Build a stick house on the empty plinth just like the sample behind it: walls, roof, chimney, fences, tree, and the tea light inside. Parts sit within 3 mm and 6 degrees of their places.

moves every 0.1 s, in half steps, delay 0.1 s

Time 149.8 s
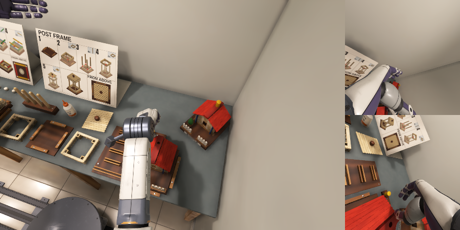C556 R485656335532595506475502597032t515523624i524570626m506570625r490541566l479539560e479613228 L410556368593498465466467412096t515512623i521394624m504394625r487393622l472396602e311619363

R491514524511540485500
R493512525509538485500
R493514525509538485500
R493514525509538485500
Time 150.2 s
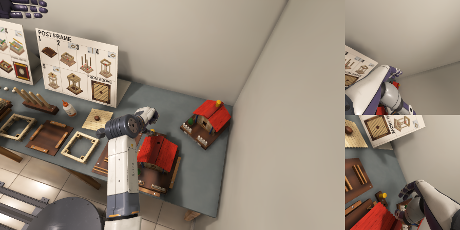C556 R484658340541591503501497600032t515523624i524570626m506570625r490541566l479539560e475621232 L410556368593499465466467412096t515512623i521394624m504394625r487393622l472396602e311619363

R491518524509538485500
R491520524509538485500
R494526523509538485500
R494534523509538485500
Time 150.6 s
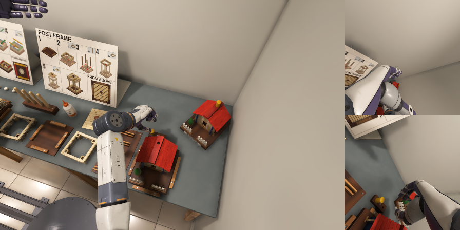C556 R483662345551586496528488595032t515523624i524570626m506570625r490541566l479539560e466632242 L410556368593499465466467412096t515512623i521394624m504394625r487393622l472396602e311619363

R493550519508530488500
R496562514504520491500
R499560506503510495500
R499548502
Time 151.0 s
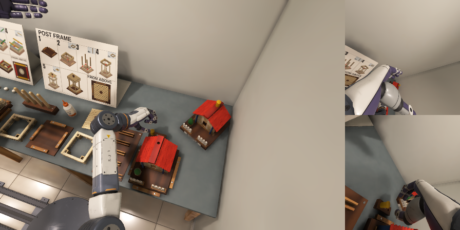C556 R482671348555583491541483589032t515523624i524570626m506570625r490541566l479539560e460637247 L410556369593498465466467412096t515512623i521394624m504394625r487393622l472396602e311619363

R500528500
R500514500
R500504500500500500500
hold
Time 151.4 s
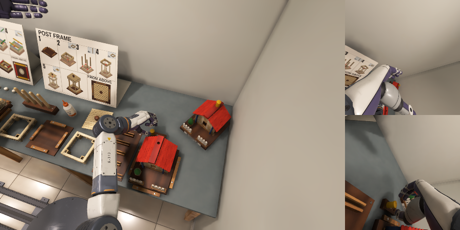C556 R482676348555583491542482589032t515523624i524570626m506570625r490541566l479539560e457639248 L410556368593498465466467412096t515512623i521394624m504394625r487393622l472396602e311619363

hold
R498516499
R498532499t500504500i500494500m500496500
R498540499e493504501
R500534500t500504500i500494500m500496500e497502503
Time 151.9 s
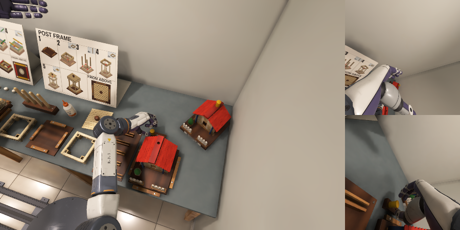C556 R482679347555583491542482589031t515524624i524569626m506569625r490541566l479539560e456640247 L410556368593498465466467412096t515512623i521394624m504394625r487393622l472396602e311619363

R500522500t500504500i500494499m500496500
R500510500i500494500m500496500
Rt500504500i500495500m500496500
Rt499504500i500496500m500496500
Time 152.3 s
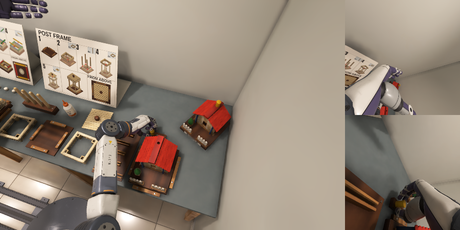C556 R482684348555583491542482589019t516529624i524561625m506564625r490541566l479539560e456640248 L410556368593498465466467412096t515512623i521394624m504394625r487393622l472396602e311619363

Ri500494500m500496500
Rt500499500m500496500
Rt500502499i499499499m500500499
Rt501506498m500500499r500500498l500500498
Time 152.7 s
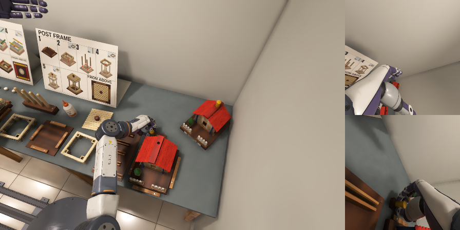C556 R482684348555583491542482589014t515529625i525556626m506560625r490541566l479539560e456640248 L410556368593498465466467412096t515512623i521394624m504394625r487393622l472396602e311619363

Ri499500499r500500497l501500497
R500488500t501506499i499497499m500498500
R500468500r500500497l501501498
R501446498l500501498
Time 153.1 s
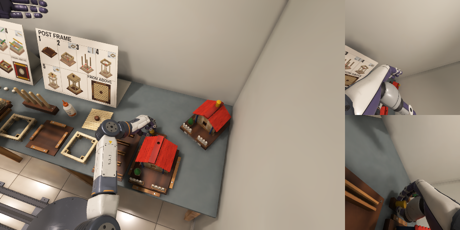C556 R482682347555583491542482589013t515532624i524558625m506561625r490540564l479539557e456640247 L410556368593498465466467412096t515512623i521394624m504394625r487393622l472396602e311619363

R503430495r500501498
R507418481
R513412462
R521406446e544466458
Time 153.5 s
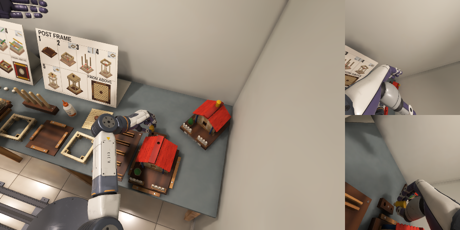C556 R483669345555583491542482589012t515532624i524558625m506560625r490541561l479540555e461636245 L410556369593498464466467412096t515512623i521394624m504394625r487393622l472396602e311619363

R523406436
R526406430497500501500
R524410430
R522438438
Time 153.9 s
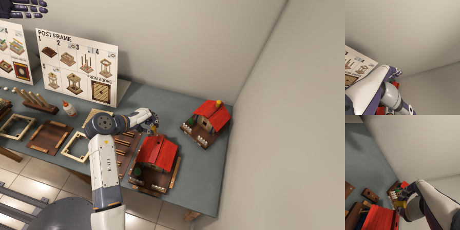C556 R487653335555583491542482589012t515532624i524558625m506560625r490541561l479540555e467631237 L410556368593498464466467412096t515512623i521394624m504394625r487393622l472396602e311619363

R517488453
R512528470
R506542487
R503534497
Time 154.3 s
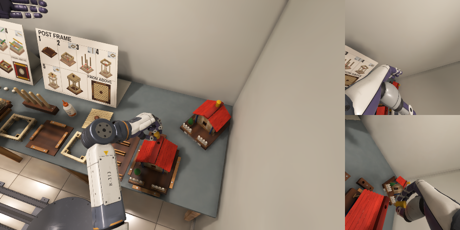C556 R490647325555583490542483589012t515532624i524558625m506560625r490541561l479540555e471627228 L410556368593498464466467412096t515512623i521394624m504394625r487393622l472396602e311619363

R500522500
hold
hold
hold
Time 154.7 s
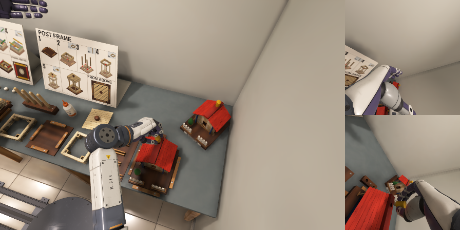C556 R490652324555583490542483589012t515532624i524558625m506560625r490541561l479540555e470628226 L410556368593498465466467412096t515512623i521394624m504394625r487393622l472396602e311619363

hold
R501502503497500503500
R501504503492500507500
R503506503489500510500
R504506502489500510500
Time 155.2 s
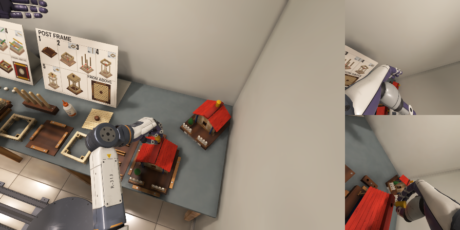C556 R490653324552584488542487590012t515532624i524558625m506560625r490541561l479540555e470628228 L410556368593498465466467412096t515512623i521394624m504394625r487393622l472396602e311619363

R502508501
R500512500t499505499m500498499r500500499
R500516500
R500516500
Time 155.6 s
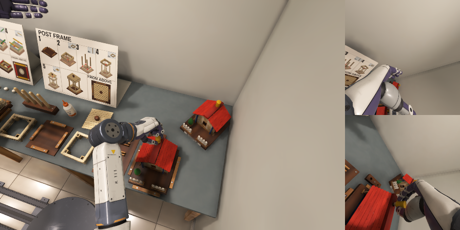C556 R491655325549586484543492590012t515532624i524558625m506560625r490541561l479540555e470628229 L410556368593498465466467412096t515512623i521394624m504394625r487393622l472396602e311619363

R500514500
R500510500
R500506500
hold
